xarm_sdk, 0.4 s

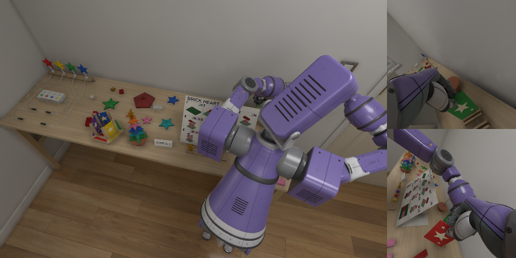R 447 -75 1102, 3 7 -100, 37 92 7, 0, tips 15 40 124, 24 53 126, 6 54 125, -10 43 56. L 607 126 890, 1 9 -100, -8 -99 -9, 0, tips 15 -40 124, 23 -54 125, 7 -53 126, -10 -40 62. Base. Camera -445 39 1909, 53 27 -80, 48 -88 2
right.set_servo_cartesian([446.8, -75.0, 1101.8, 175.8, 0.0, 158.0])
right.set_gripper_position(0)
right.move_thumb(15.1, 40.2, 124.1)
right.move_index(24.3, 53.2, 125.6)
right.move_middle(6.3, 54.4, 125.4)
right.move_ring(-10.0, 43.1, 55.8)
left.set_servo_cartesian([607.5, 125.7, 889.8, -175.0, -0.1, -4.7])
left.set_gripper_position(0)
left.move_thumb(14.9, -39.6, 124.2)
left.move_index(23.2, -53.8, 124.8)
left.move_middle(6.8, -52.9, 125.7)
left.move_ring(-9.8, -40.4, 62.0)
base.move(0.0, 0.0, 0.0)

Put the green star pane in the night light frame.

right.set_servo_cartesian([446.7, -75.0, 1101.7, 175.8, 0.0, 158.0])
right.move_thumb(16.8, 51.0, 120.3)
right.move_index(22.9, 47.8, 123.7)
right.move_middle(6.3, 48.4, 122.4)
right.move_ring(-10.0, 43.2, 55.8)
left.set_servo_cartesian([605.7, 129.0, 988.3, -175.0, -0.2, -5.8])
left.move_thumb(15.7, -49.0, 121.3)
left.move_index(22.9, -50.5, 123.9)
left.move_middle(6.2, -47.1, 122.9)
left.move_ring(-9.8, -41.4, 57.5)
base.move(-0.1, 0.0, 0.0)
